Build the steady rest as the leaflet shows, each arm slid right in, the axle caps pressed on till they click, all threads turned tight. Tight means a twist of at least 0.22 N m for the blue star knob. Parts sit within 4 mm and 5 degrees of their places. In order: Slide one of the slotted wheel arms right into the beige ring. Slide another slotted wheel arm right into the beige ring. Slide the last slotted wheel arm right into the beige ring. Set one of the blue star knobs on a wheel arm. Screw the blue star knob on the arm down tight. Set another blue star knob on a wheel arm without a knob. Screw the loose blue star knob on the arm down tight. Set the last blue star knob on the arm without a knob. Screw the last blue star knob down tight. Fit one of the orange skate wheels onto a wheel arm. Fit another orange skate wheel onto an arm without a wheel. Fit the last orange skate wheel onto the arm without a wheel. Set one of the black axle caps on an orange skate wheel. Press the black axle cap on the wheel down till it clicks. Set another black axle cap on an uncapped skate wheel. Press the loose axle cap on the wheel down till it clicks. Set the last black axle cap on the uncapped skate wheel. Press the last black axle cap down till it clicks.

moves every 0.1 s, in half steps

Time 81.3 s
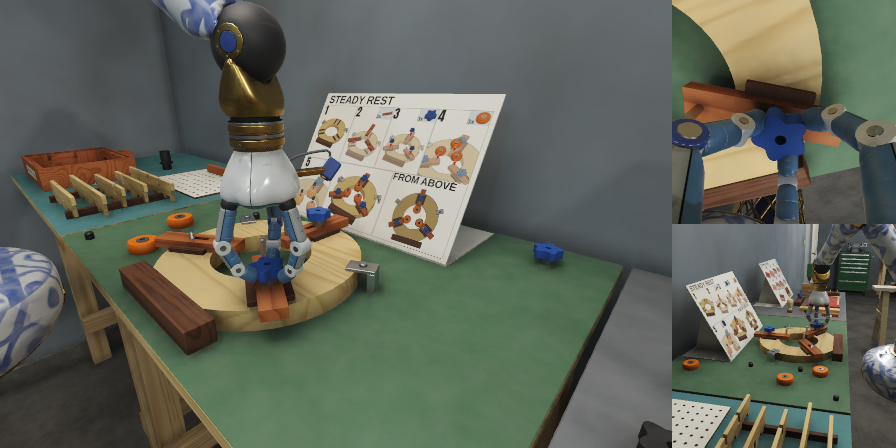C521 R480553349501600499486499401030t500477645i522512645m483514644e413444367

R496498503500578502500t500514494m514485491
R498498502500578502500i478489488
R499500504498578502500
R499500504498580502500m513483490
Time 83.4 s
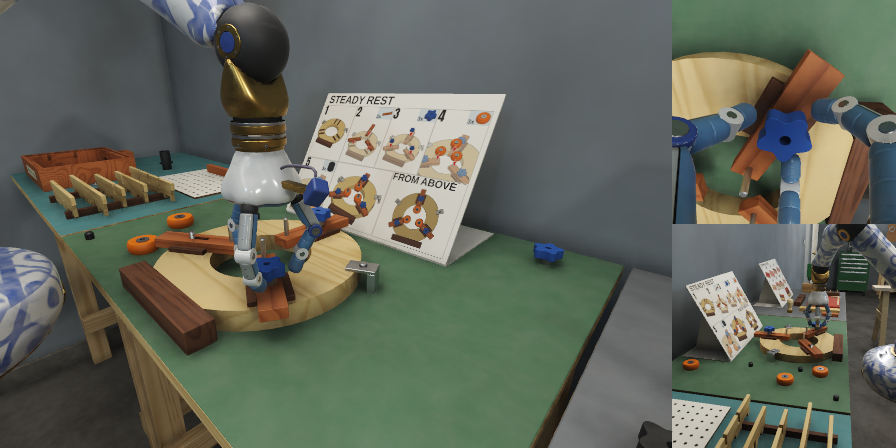C521 R480552349499600499404499471053t500466646i531515646m473521646e413453380

Ri499502500m492497501
Rm500498501
Ri499501500
hold
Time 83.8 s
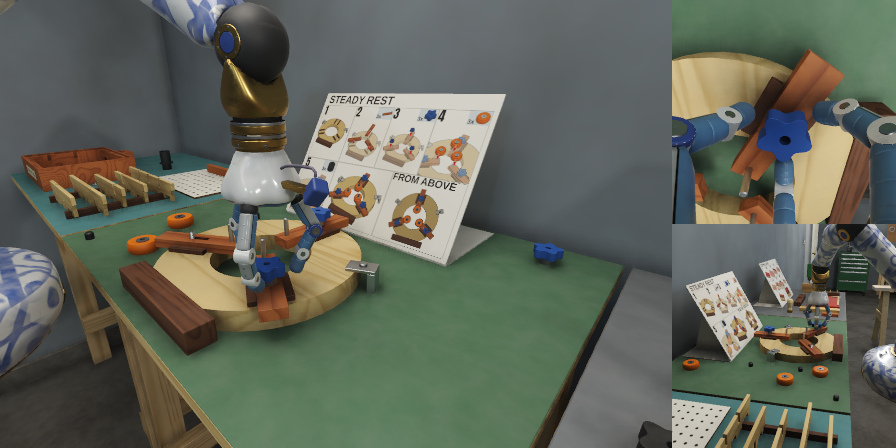C521 R480552349499600499404499471054t500465646i530517646m469518647e413453380

Ri500501500
R500496500
R500484500
R500468498
R498446498
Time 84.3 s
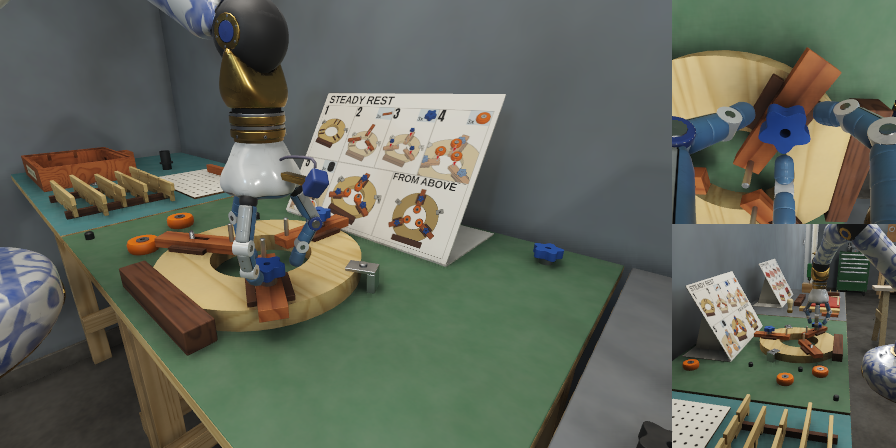C521 R480549349500600499404499471054t500465646i530518646m470518647e412452379

R498434498
R500440500
R500456500
R500478500
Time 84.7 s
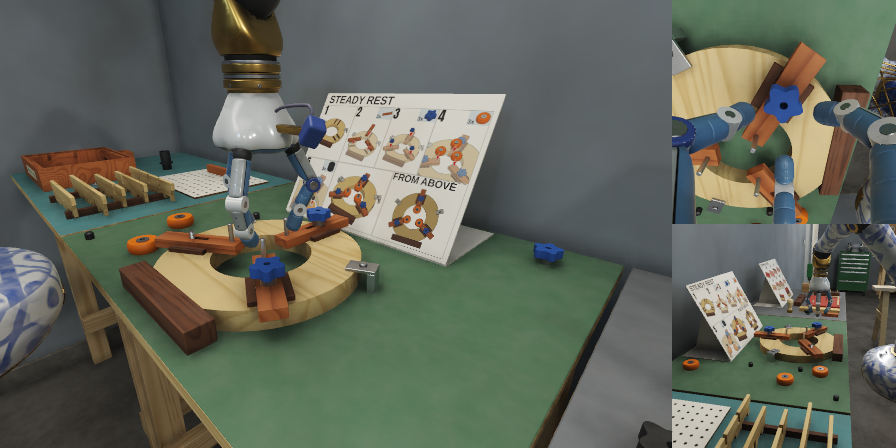C521 R480537349500600499404500471054t500465646i530518646m470518647e407447377

hold
hold
hold
hold
B500496500
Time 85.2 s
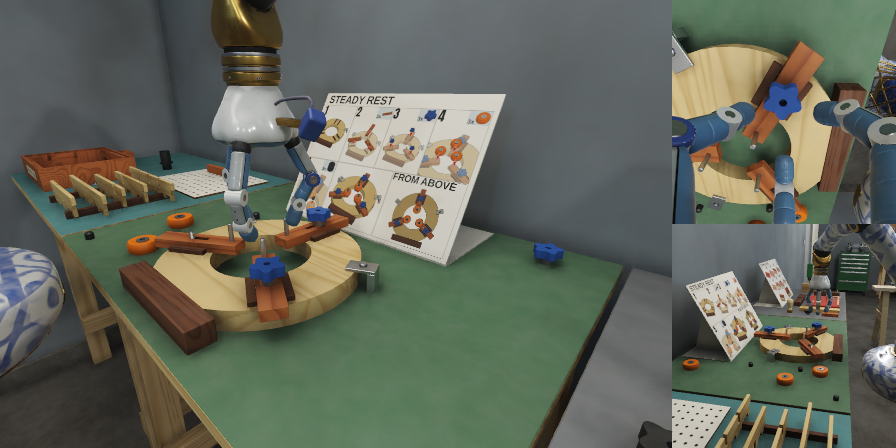C521 R479536349500600499404499471054t500465646i530518646m470518647e407447376

B501489500
B501480500
B502472500
B502465500
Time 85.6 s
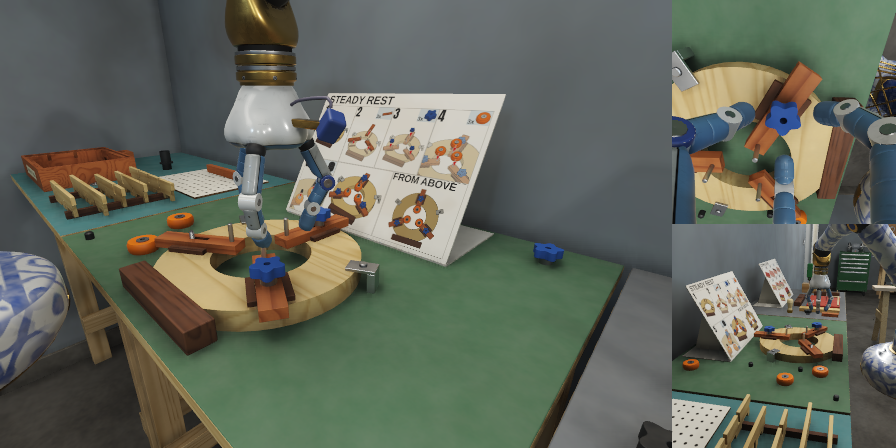C521 R485536344500600499404499471054t500465646i530518646m470518647e413447371

B502459499
B503453499
B503448500
R502500500 B503444500
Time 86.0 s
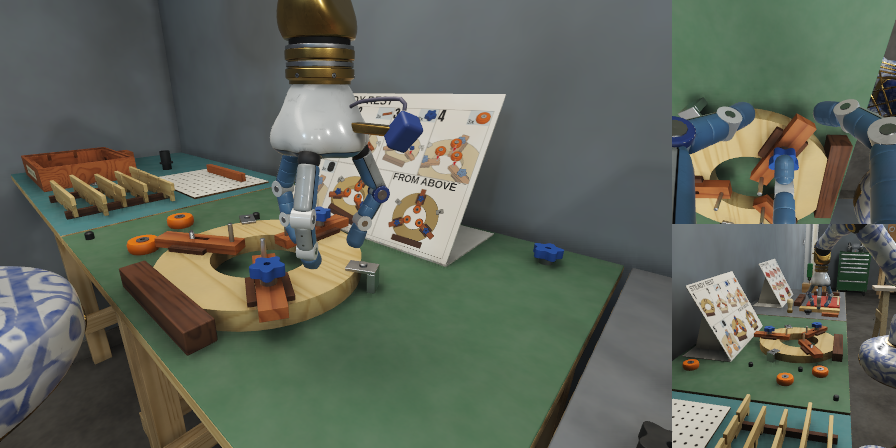C521 R498536333500600499404499472054t500465646i530518646m470518647e428447358

B503441500
B504440499
B504440499
B503441500
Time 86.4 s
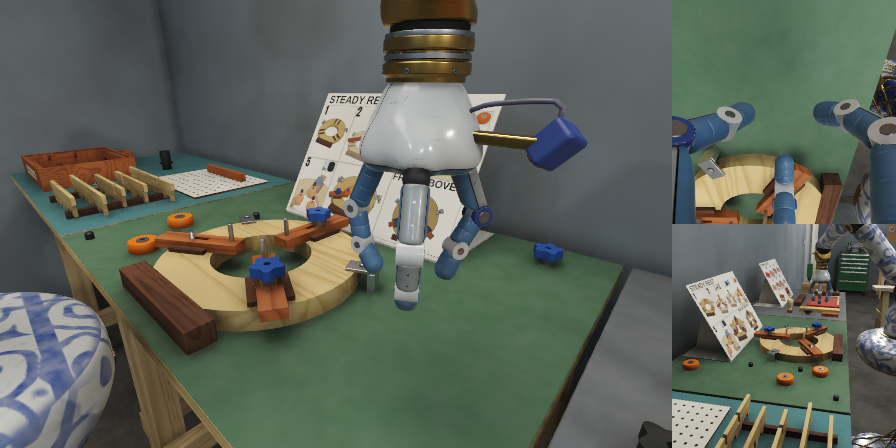C521 R519536314499600499404499472054t500465646i530518646m470518647e447447341

B503443500
B503446499
B503451499
B503456500
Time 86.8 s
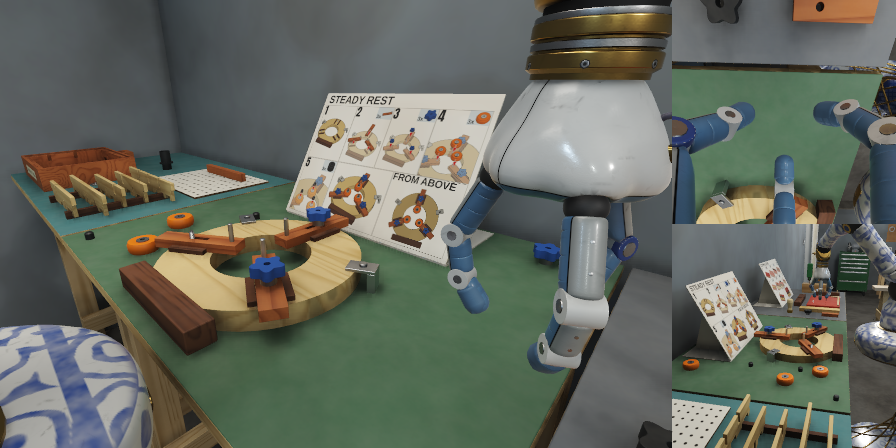C521 R536536298499600499404499472054t500465646i530518646m470518647e464447326

B502463500
B502470500
B502478500
B501485500
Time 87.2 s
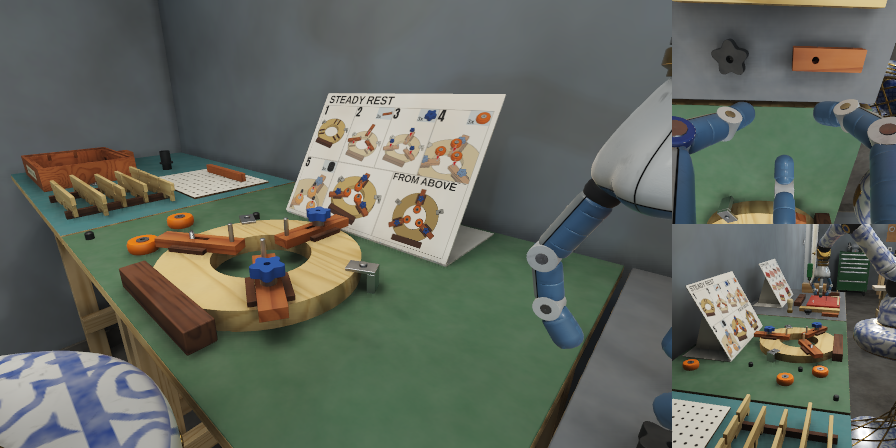C521 R546536289499600499404499472054t500465646i530518646m470518647e474447317

hold
hold
hold
hold
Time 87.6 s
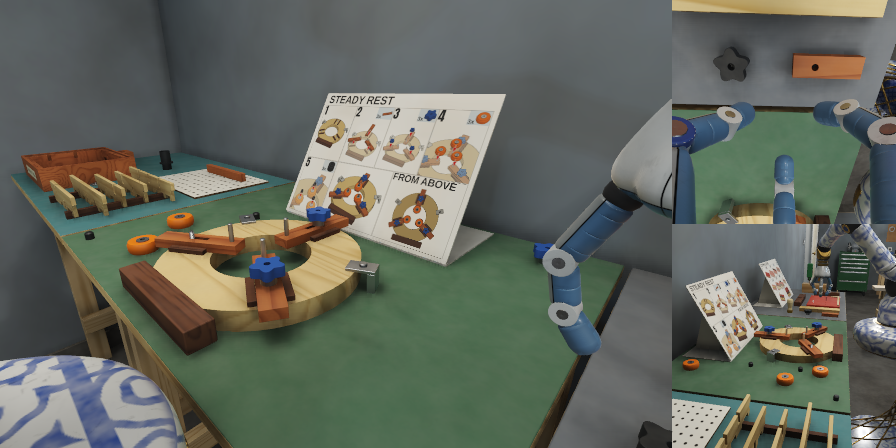C521 R547536288500600499404499472054t500465646i530518646m470518647e475447316

hold
hold
R503480510500496500500
R509464523502488500500
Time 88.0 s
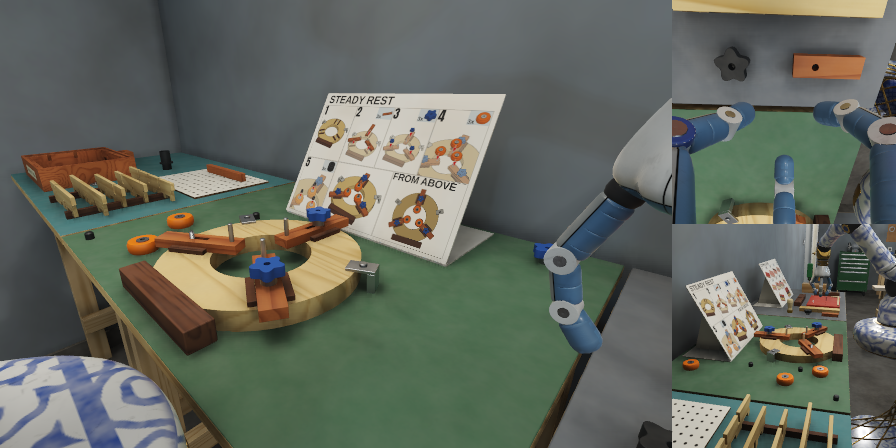C521 R548535289500600499404499471054t500465646i530518646m470518647e475447315

R521468546506470497500
R530482568507454495500
R535492578507446495500
R533496576509442493500t500499501m499500500
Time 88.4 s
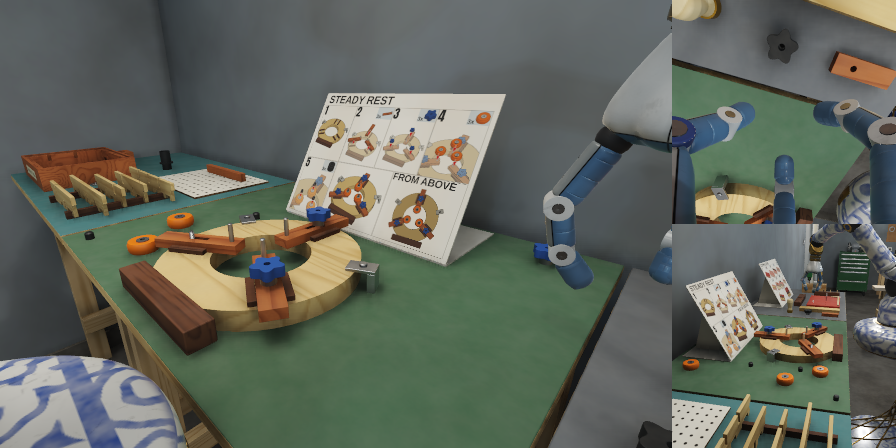C521 R553530300501600502414502449054t500465646i530518646m470518647e475446315

R533498572509442491500
R532498568508442489500
R532500568508442489500
R530500566508442489500i501500500
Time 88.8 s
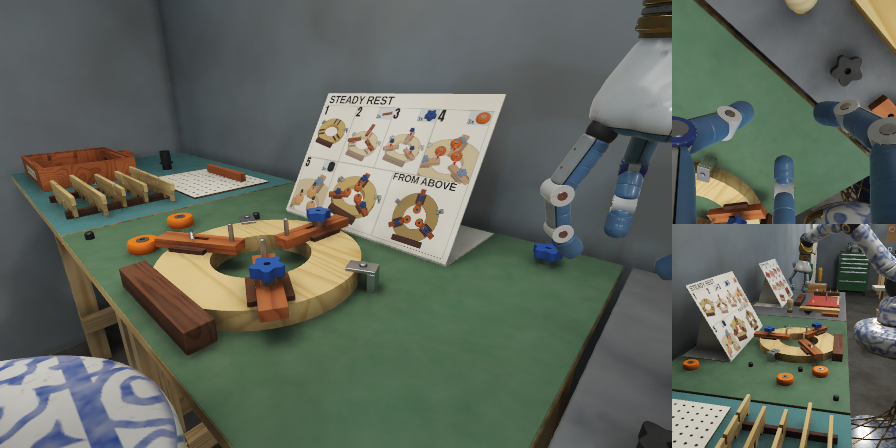C521 R561530317505599509449510415055t500464647i530518646m469518647e478448314

R527498565508442487500
R527498563508442487500
R529498561508442485500
R529500561506444483500t500499500i501501500
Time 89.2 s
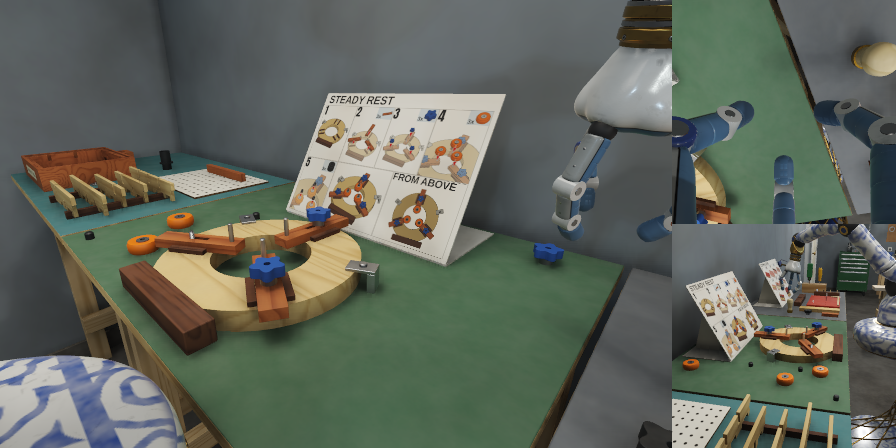C521 R567530331507598516490517402056t500464647i531518646m469518647e482450314

R527500561506444483500
R527500561506444483500
R529498559505444481500
R529500561505444481500
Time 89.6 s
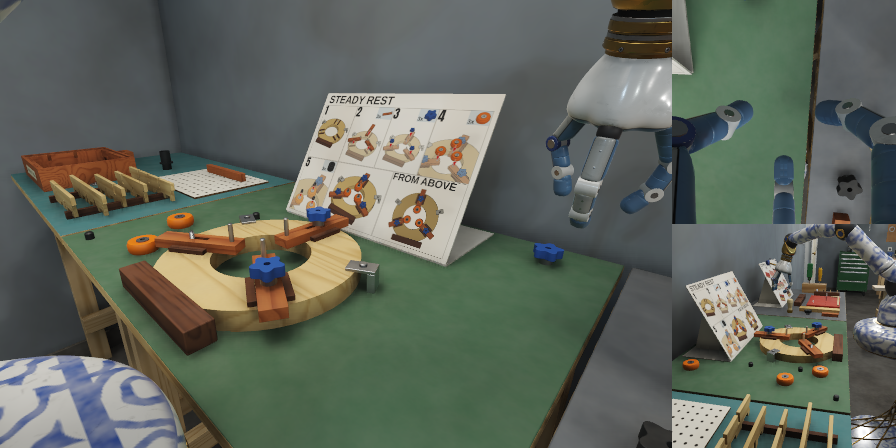C521 R573530345511597523533518407057t500463647i532518647m469518647e487454314

R529500561505444479500
R529504561503444479500
R527506563503446477500e524534513
R529510563503446477500m499501500
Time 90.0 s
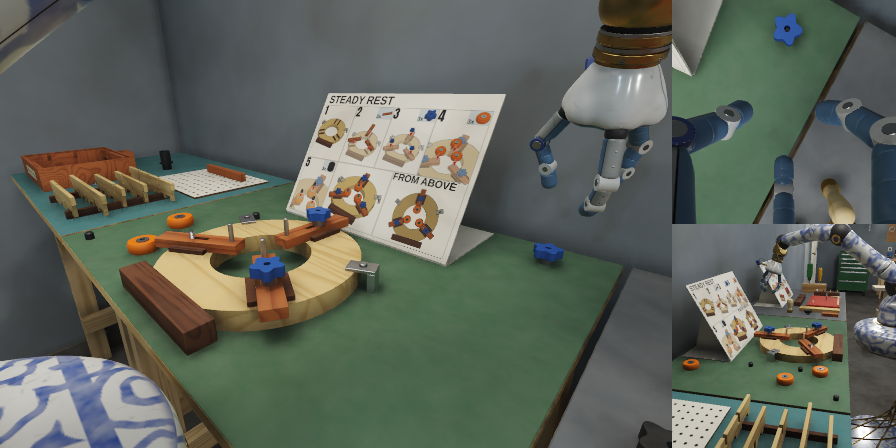C521 R579531358513595529570512430057t500463647i532518647m469518647e493460316

R529516564503446475500
R529524563503446475500
R529534561502448473500
R529542561502448473500
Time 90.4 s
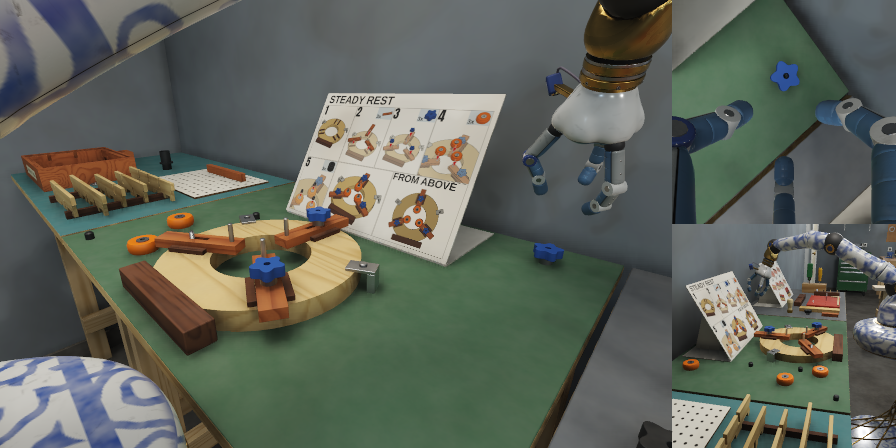C521 R585536372516592535593497463058t500463647i532518647m468519647e500471318

R526556555502448473500
R523566547500452474500
R517560532501462478500
R511548519502472484500
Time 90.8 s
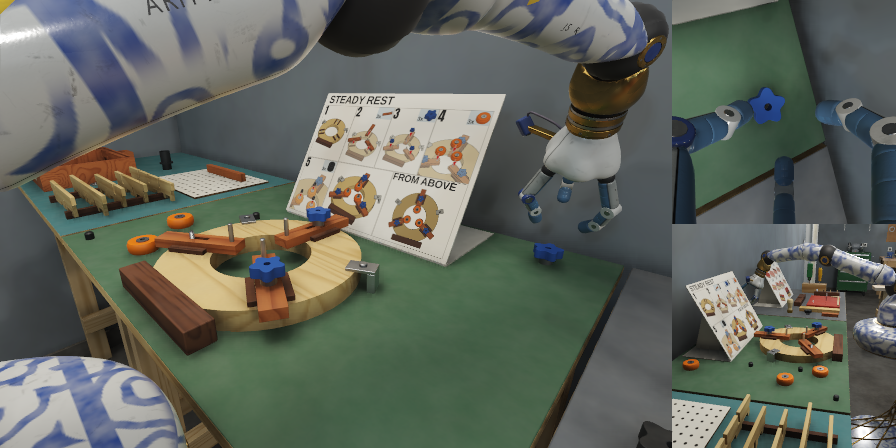C521 R590549382519589541598481497058t500463647i532518647m468519647e505483319

R505528509501486490500
hold
hold
hold
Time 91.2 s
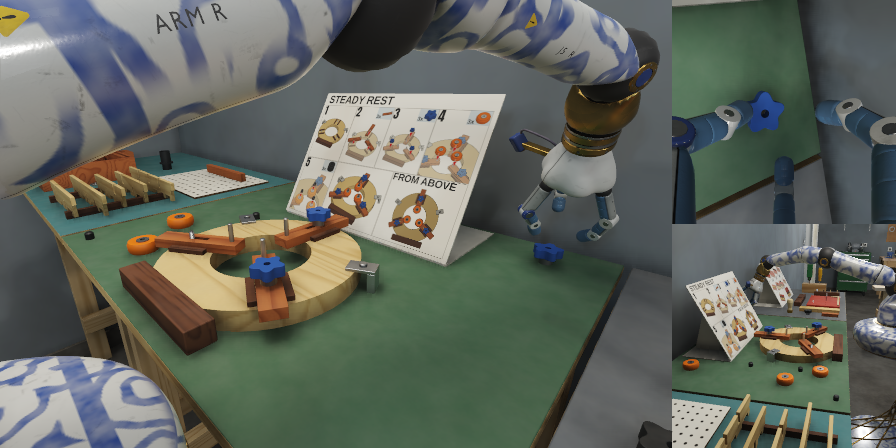C521 R590552383520589542597476504058t500463647i532518647m468519647e506485320

hold
R501514510502498500500
R503528520
R505542520
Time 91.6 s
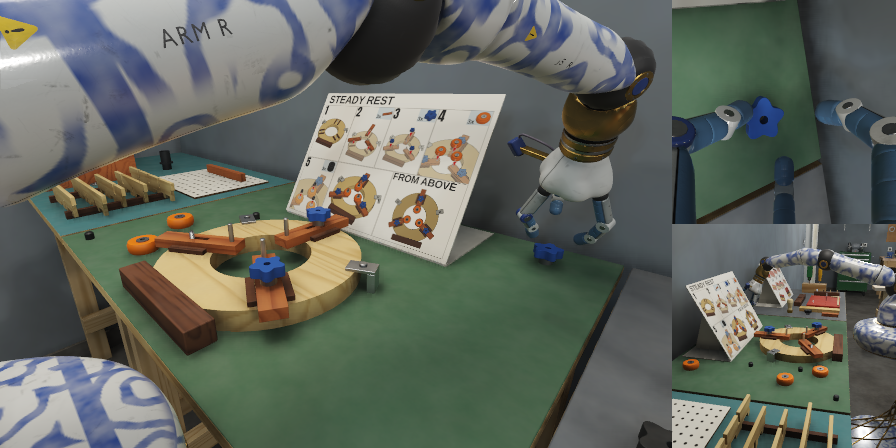C521 R591555385520588543597476504058t500463647i532518647m468519647e507488320

R504546514t500501500i499500500m501499500
R505534507
R503518504500500500500t500503500i498499500m503498500
R500508500t500504499i497498499m503498499
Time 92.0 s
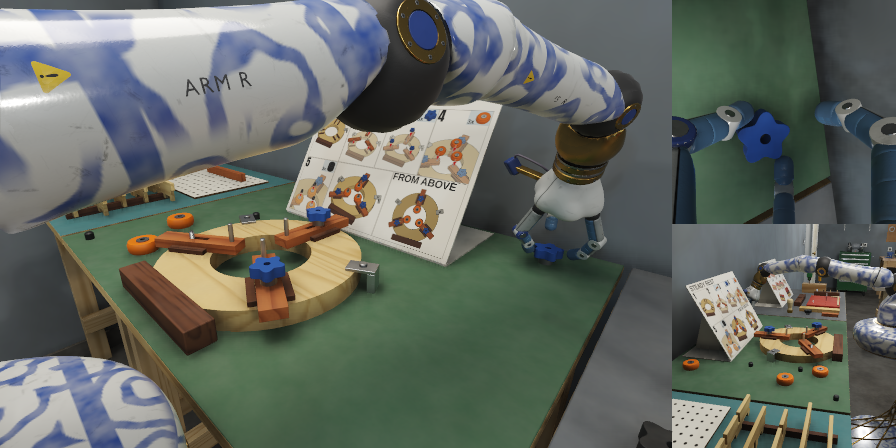C521 R591562387519588543597477504056t500465647i531518647m469518647e509496320

Rt500505499i495497499m506497499
R500500498t500503500i497498500m503498500
R499500496t500502500i498499500m503498500
Rt500504499i496498499m505497499
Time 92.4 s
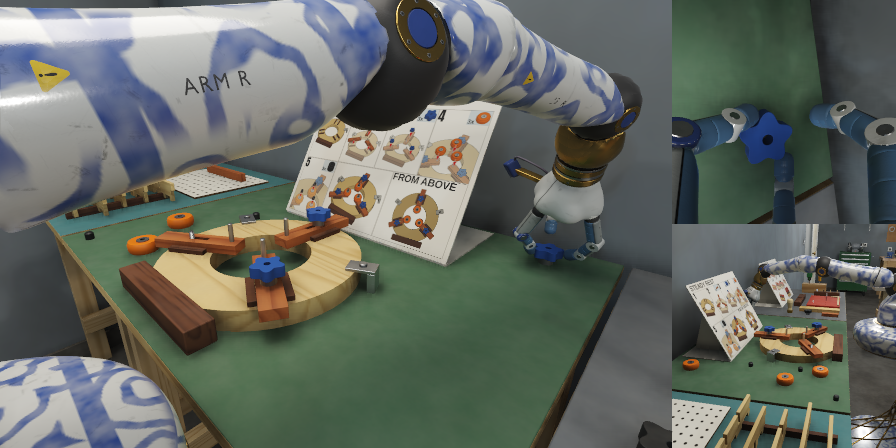C521 R591563387519588543597476504047t500469647i527516646m473516646e509495320

hold
Rt500505499i496497499m505497498
hold
Rm504496499
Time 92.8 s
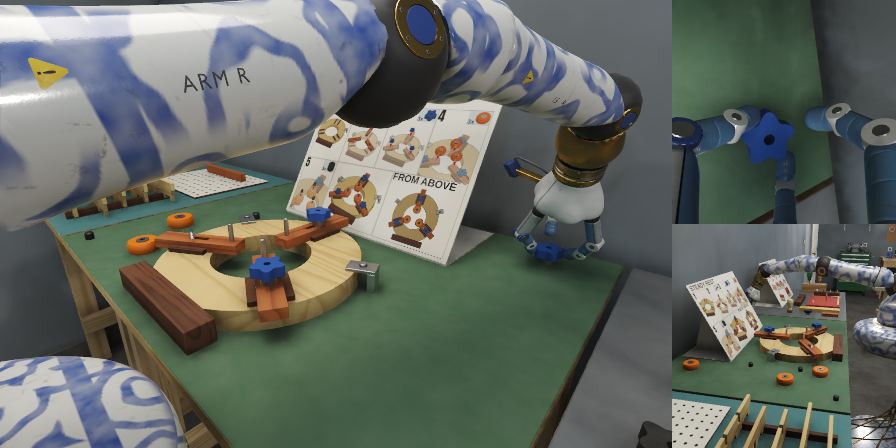C521 R591563387519588543597476504042t500470646i524514645m475516646e508495320

R500500500t500504499i498499500m503495499
hold
R501488492
R505468477
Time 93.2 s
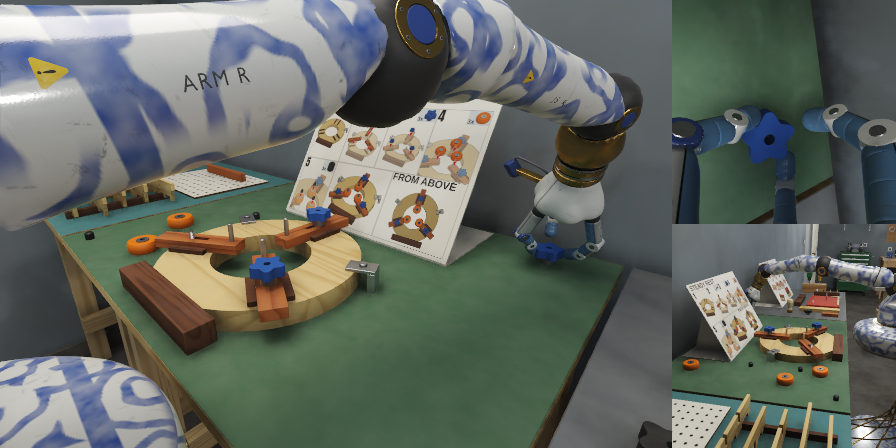C521 R591562386520588543597476504040t500471646i522513645m475516646e508494320

R499444464500498500500
R483424452500494500500
R455420454498492500500
R424434466498492502500e437386495
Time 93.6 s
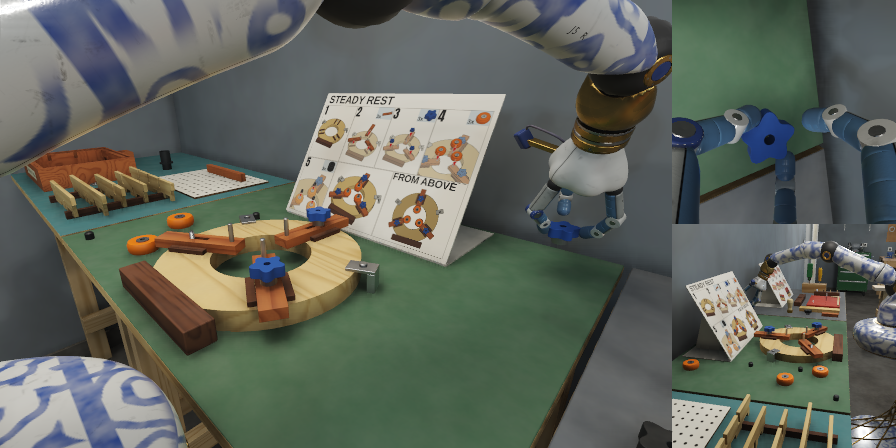C521 R588548377519588544597476507040t500471646i522513645m475516646e503475317

R403456486498492502500e425398499
R391474499496492503500
R386488506496492503500
R387496512496490503500
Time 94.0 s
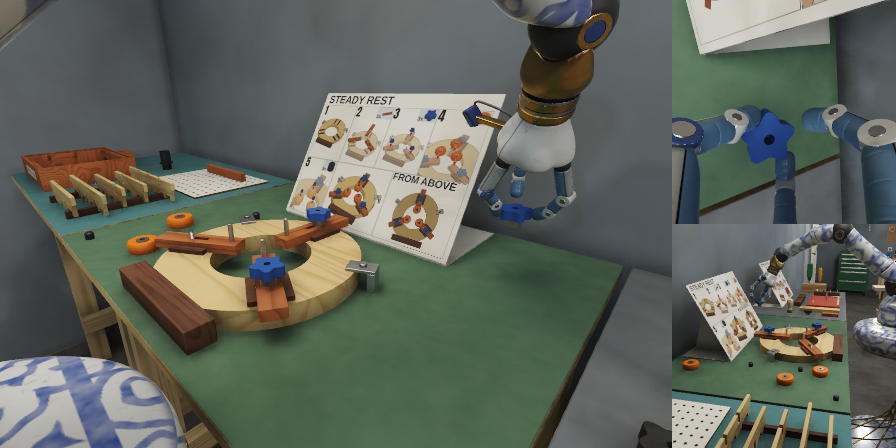C521 R566541376516588544596477513040t500471646i522513645m475516646e487455315

R385500514496490503500
R385500516496490503500
R385500516496490503500
R385500516498490502500t500504499m503494498
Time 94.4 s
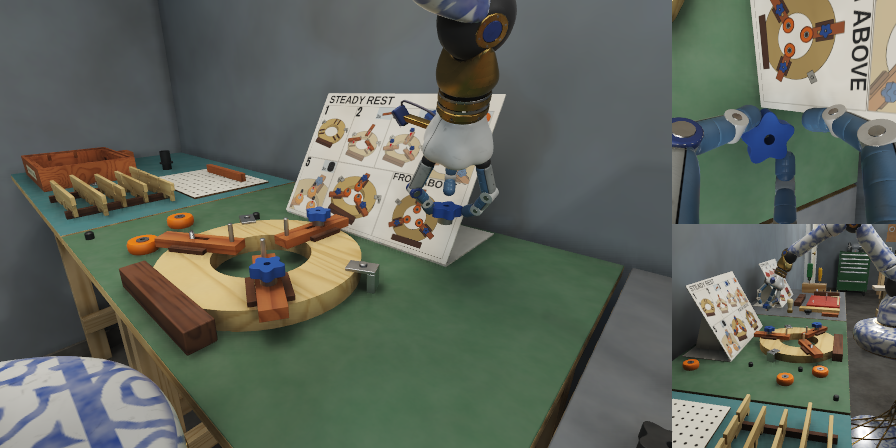C521 R542541379512589544595477520040t500471646i522513645m475516646e474444313

R387502514498490502500
R387502514498490502500
R387500514498490502500
R389500514498490502500
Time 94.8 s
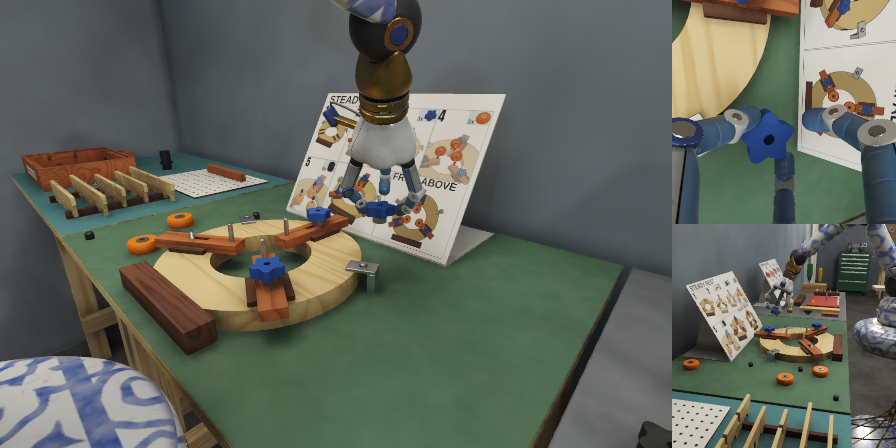C521 R517541383509589544594478526040t500470646i522513645m475515646e463438308

R389500514498490502500
R389500514498490502500
R389500514498490502500
R389500514498490502500
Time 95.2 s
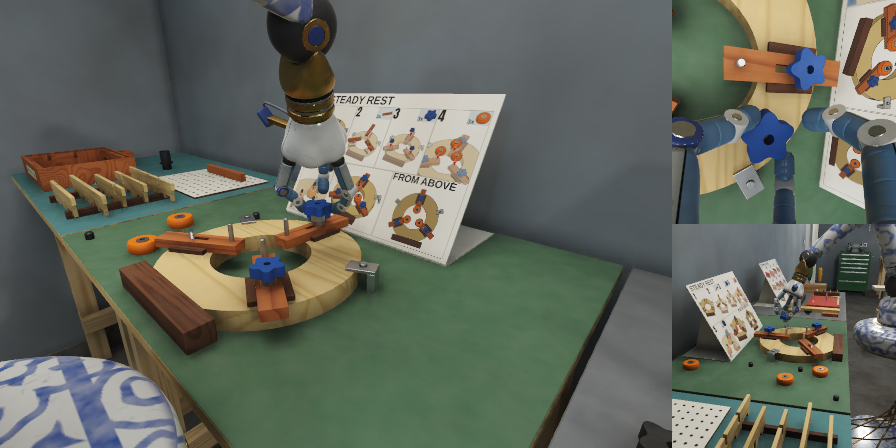C521 R493541386505590544592479533040t500470646i522513645m475515646e454434305

R387500514498490500500
R387500514498490500500e453492495
R389500514498492502500
R389500514498492502500
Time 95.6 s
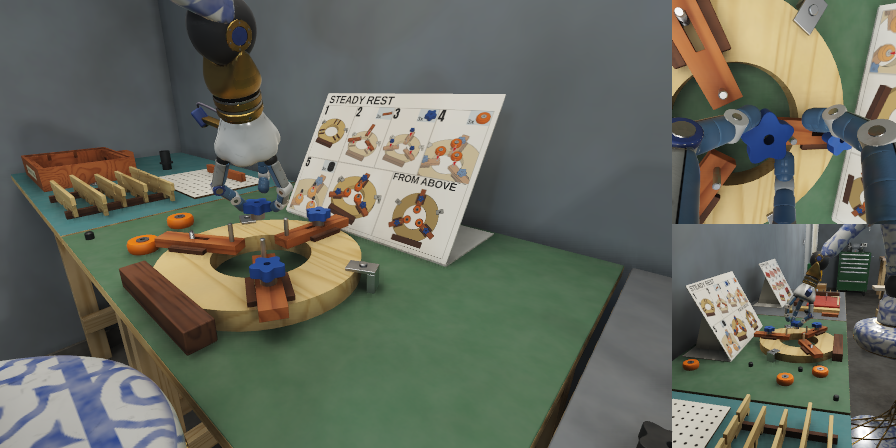C521 R472541389502590544590479539040t500470646i522513645m475515646e444432303

R389502514500492502500
R389504514500492502500
R409514511500494502500
R439528509500494500500
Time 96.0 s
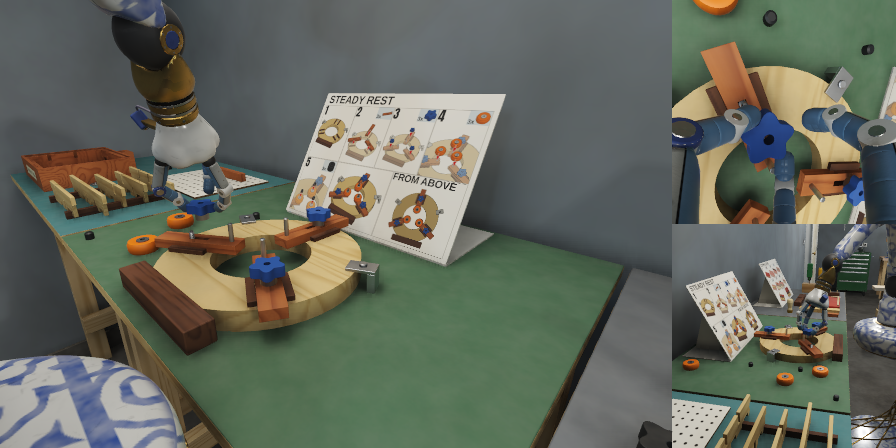C521 R447543392499590544587480544040t500470646i522513645m475515646e437433303

R466530505
R486516502
hold
hold
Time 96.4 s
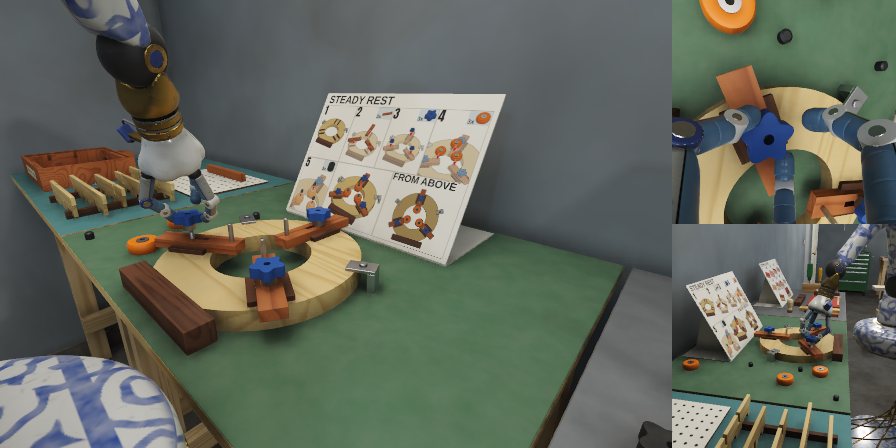C521 R442547393498590544587480545040t500470646i522513645m475515646e435434306

hold
hold
R501500496500500498500
R505502495499500496500
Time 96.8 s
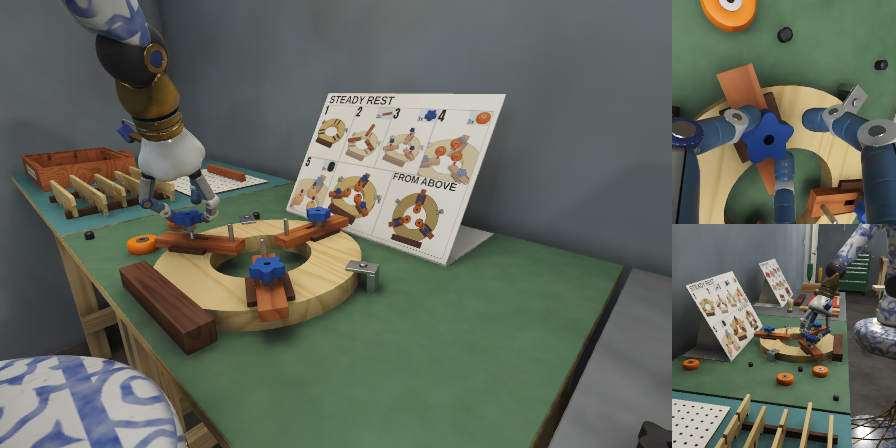C521 R442547392499590544586479546040t500470646i522513645m475515646e435434306

R503506495
R502510498
R500512500
R500512500
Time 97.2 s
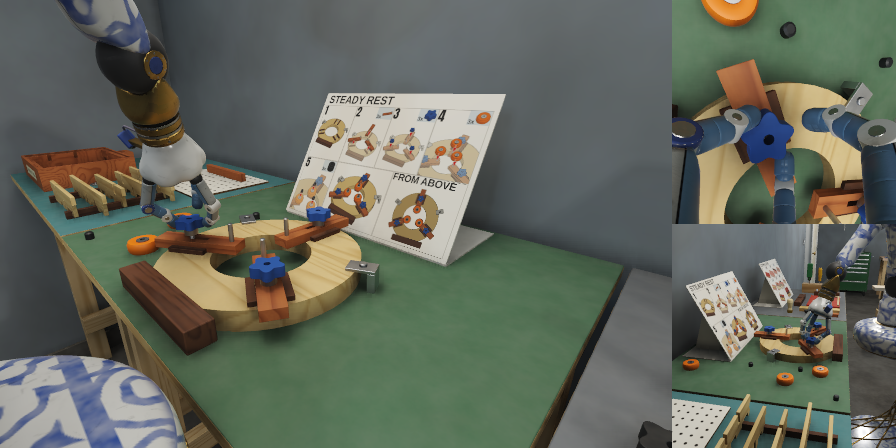C521 R443549392500590543586478546040t500470646i522513645m475515646e435434307

R500508500
hold
R500502500
hold
Rt500503499m502496499
Rt500501500m501499500
Rt500499500m499500500
Rt500498500i501501500m499500500
Rt500498500i502501500m498501500
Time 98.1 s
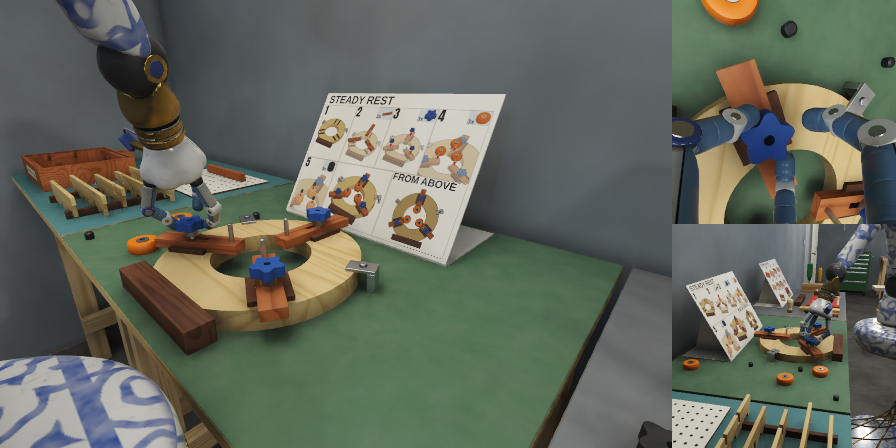C521 R443550392500590543586478545042t500469646i522513645m474516646e435435308

Rt500497500i503502500m497501500
Rt500496500i504502500m496502500
Rt500496500m497501500
Ri504502501
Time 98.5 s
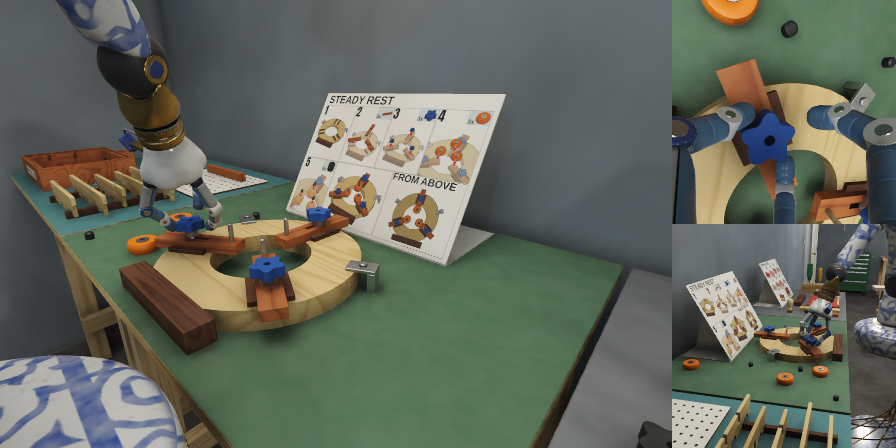C521 R443550392500590543586478546051t500464646i526515645m470518646e435435308

Ri504503501
R500500500500498498500i504503501m499500500
R500500498493490495500i503502501
R498500498485478492500i503501501m498500501
R500498498478468487500
